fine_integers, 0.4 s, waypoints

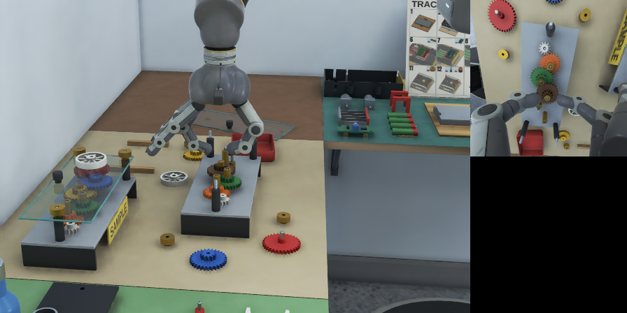R 582 224 112, 0 1 -100, 100 7 1, 28, tips 0 -27 158, 30 125 157, 0 24 161, -30 125 157. Base. Camera 400 1452 603, 11 -92 -37, -99 -13 1
58221,22389,11218,-21387,-22993,-128,2763,0,-2676,15831,3034,12454,15685,0,2417,16065,-3034,12463,15701,0,0,0

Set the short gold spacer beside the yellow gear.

58279,20554,9687,-21963,-22406,2,2820,0,-2733,15832,3034,12387,15761,0,2491,16054,-3034,12389,15727,17,3,0
